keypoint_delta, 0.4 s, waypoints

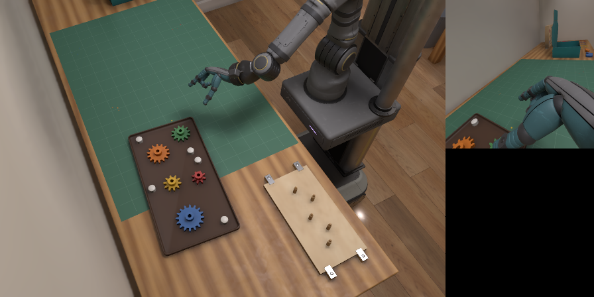R -80 845 767, -68 60 -42, -53 -1 85, 50, tips 13 -4 104, 13 79 107, 5 36 63. Base. Camera 1010, -1 83 56, 100 1 0

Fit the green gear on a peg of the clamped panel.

R470581489492499515516500474t500519500i500487499m500500500 B500500500
